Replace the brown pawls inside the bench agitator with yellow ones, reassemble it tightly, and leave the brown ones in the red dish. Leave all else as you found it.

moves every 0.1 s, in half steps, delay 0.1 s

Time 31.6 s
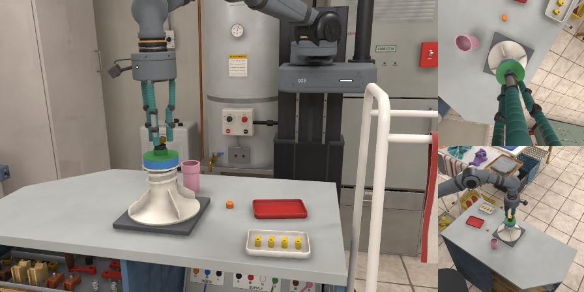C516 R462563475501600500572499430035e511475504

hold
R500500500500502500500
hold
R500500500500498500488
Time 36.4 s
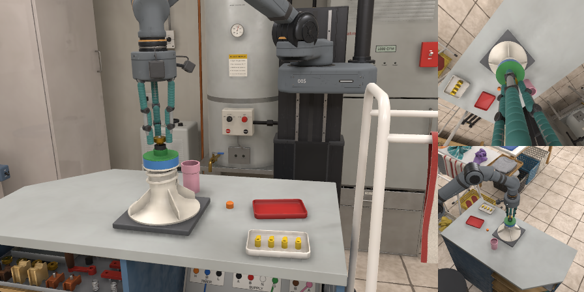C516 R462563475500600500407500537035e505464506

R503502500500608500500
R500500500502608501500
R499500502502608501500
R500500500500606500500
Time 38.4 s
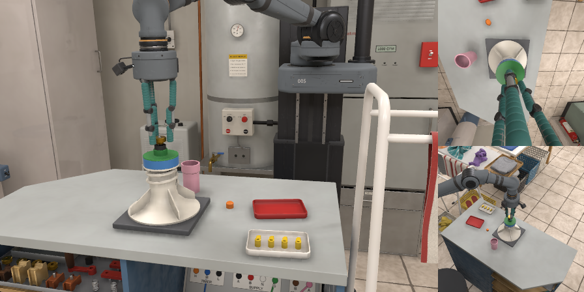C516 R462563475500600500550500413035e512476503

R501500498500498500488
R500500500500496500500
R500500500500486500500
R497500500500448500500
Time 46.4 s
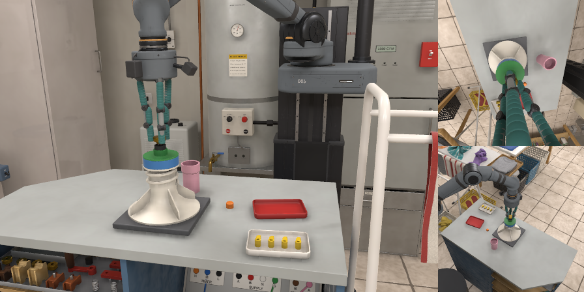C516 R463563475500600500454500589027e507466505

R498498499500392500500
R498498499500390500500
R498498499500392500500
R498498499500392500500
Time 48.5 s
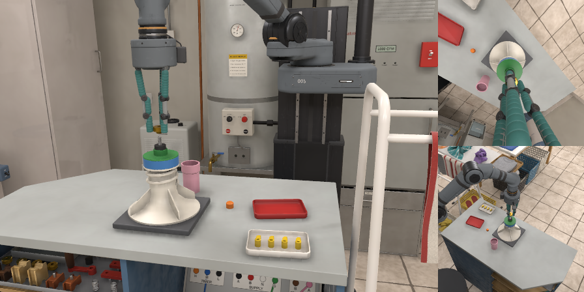C516 R464554474500600500468500405027e505458510

R559482478500512500500
R575496471500516500500e556478479
R583504467501514498500
R581512470501514498500
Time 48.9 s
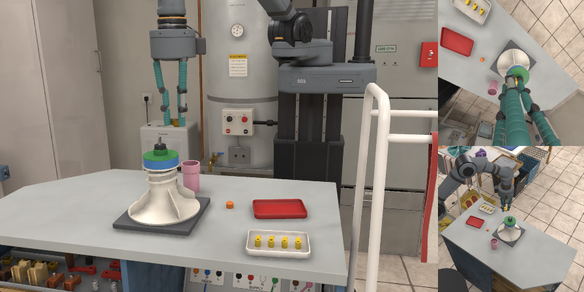C516 R476552469500600499460499408027e513454508

R570522474500514500500
R558534480500514500500
R549544481501516498500
R541556484501516498500
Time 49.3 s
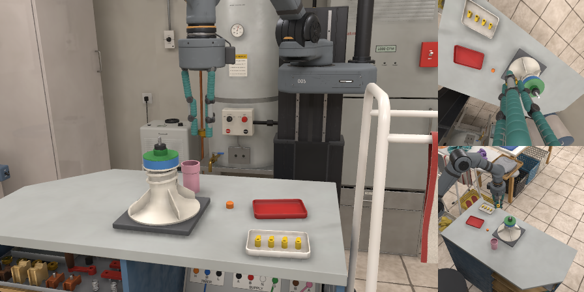C516 R491558464500600500450500413027e523452503

R533570488500514500500
R526582490497514500500
R523590490497514500500
R522594492500514500500
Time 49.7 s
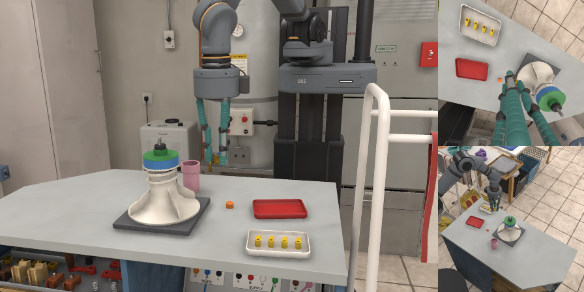C516 R498574461500600500440500420027e524458496

R523598490500514500500
R519600492499512502500
R515598494499510502500
R508586496499506502500
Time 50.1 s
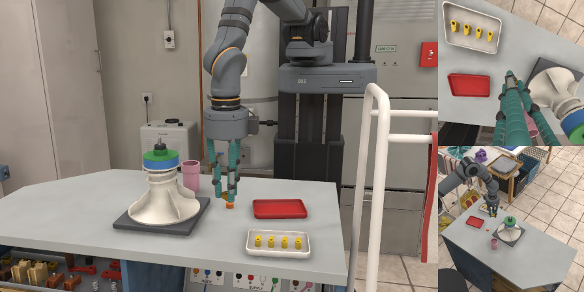C516 R503596460500600501433501426027e522471487

R504570498
R501546498497500500500
R500526500
R499510502
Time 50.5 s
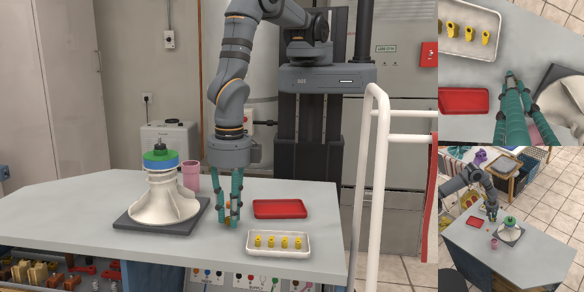C516 R504610459500600500431500427027e520483482

hold
hold
R500502500500500500540
R500500500500500500540
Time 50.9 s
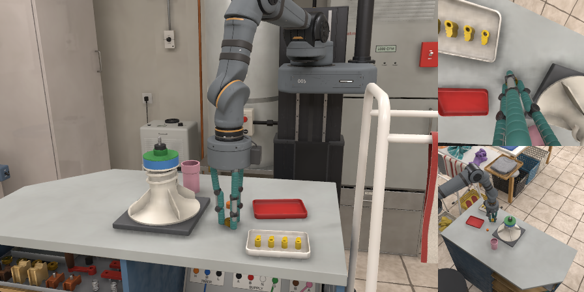C516 R504610459500600500431500427028e519484482

R500498500500500500540
R500494500500500500540
R500478500500500500540
R500458500500500500540
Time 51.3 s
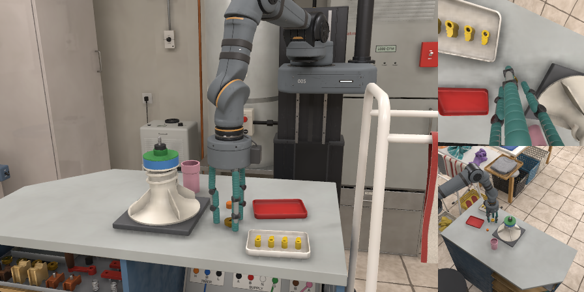C516 R504610459500600500431500427056e519484482

R499434502500500500540
R495416503501502498532
R488404506501508498500
R481402508503514500500
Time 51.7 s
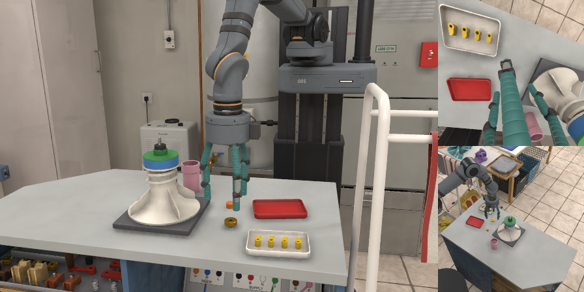C516 R503591460500600499430499429097e522469488

R477402510503518500500
R474404510501520498500
R474408510500522500500
R471416510500522500500
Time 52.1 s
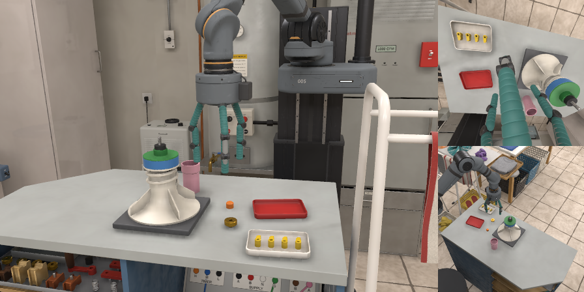C516 R498572461500600499421499438102e524459495

R467428512501520498500
R460442514501520498500
R451454519503520500500
R443464523503522500500
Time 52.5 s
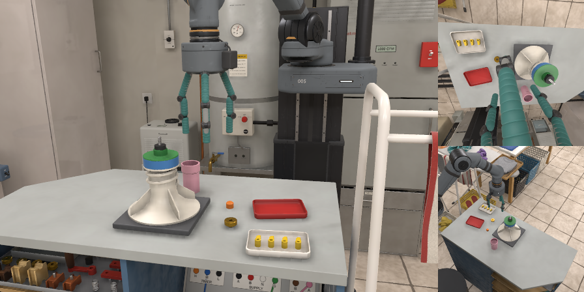C516 R490557464500600499412499452102e524453502

R433478525500520500500
R423488528500520500500
R416494530500520500500
R416500530500520500500
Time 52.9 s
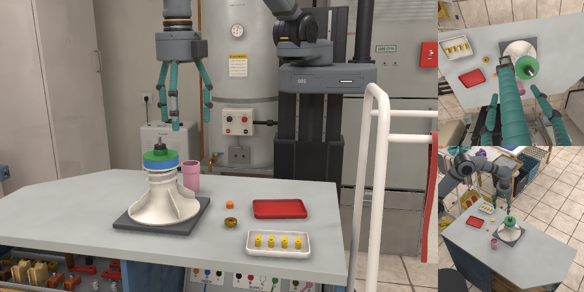C516 R475552470500600500406500466102e516454506

R436516525500516500500
R459532516499512502500
R482548506
R496556499
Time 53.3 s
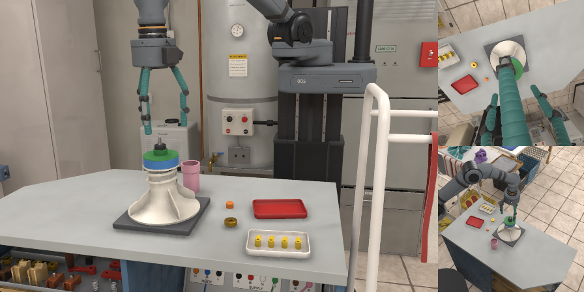C516 R462559475500600500403500477102e505461508

R501536498
hold
hold
hold
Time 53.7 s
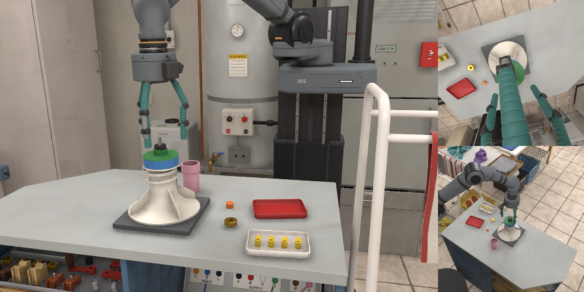C516 R462564475500600500403500477102e504463507

R500526500
R500550500
R500556500
R500548500
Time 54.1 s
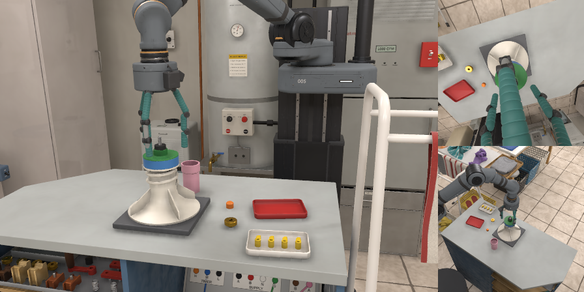C516 R463572475500600500403500477102e502467506

R500528503
R499508502
hold
hold
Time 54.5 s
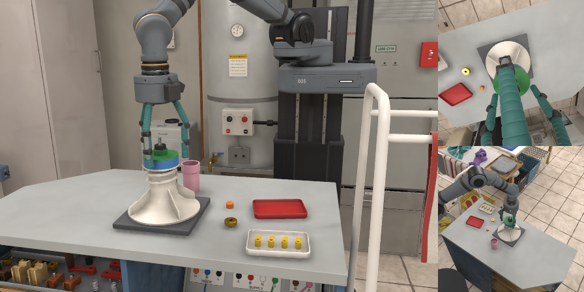C516 R463576475500600500403500477102e501469505

R500500500500500500477
hold
hold
hold
hold
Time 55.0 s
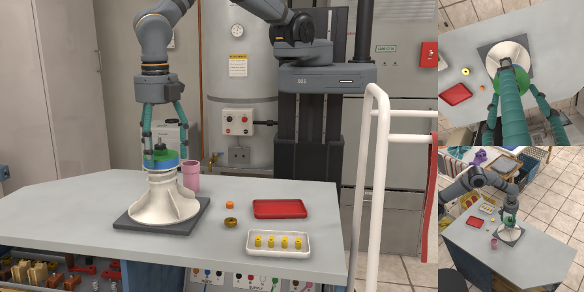C516 R463576475500600500403500477091e501469505

hold
hold
R500500500500500500494
R500488500
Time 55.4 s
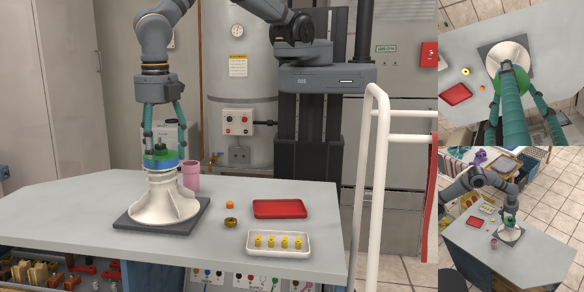C516 R463576475500600500403500477084e501469505

R500466500
R500450500
R500446500
R500444500
